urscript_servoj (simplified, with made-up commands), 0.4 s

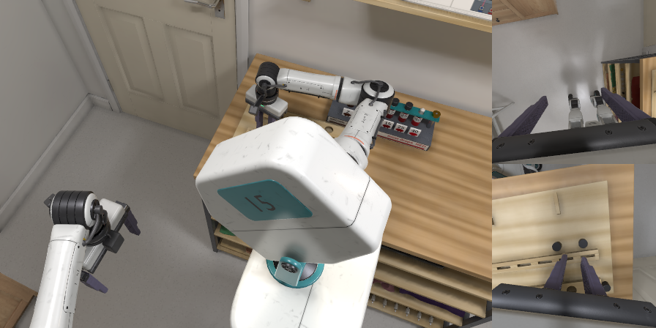R joints -45 75 41 107 -102 89 -68, 309 -528 63, -1 0 -100, 97 -26 -1, 33. L joints 117 25 -94 94 -65 96 -111, 432 86 307, 0 0 -100, 0 -100 0, 128. Torso joints 391. Base. Camera 67 234 1172, 19 -47 -86, -93 -38 0
right: servoj([-0.7885, 1.3015, 0.7123, 1.8707, -1.7802, 1.5451, -1.1903])
right: rq_move(189)
left: servoj([2.0442, 0.4445, -1.6420, 1.6380, -1.1368, 1.6750, -1.9393])
left: rq_move(0)
set_torso([0.391])
set_base([0.000, 0.000, 0.0000])

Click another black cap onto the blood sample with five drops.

right: servoj([-0.7685, 1.4634, 0.5482, 1.8797, -1.7129, 1.3816, -1.1555])
left: servoj([2.0442, 0.4448, -1.6415, 1.6384, -1.1360, 1.6749, -1.9390])
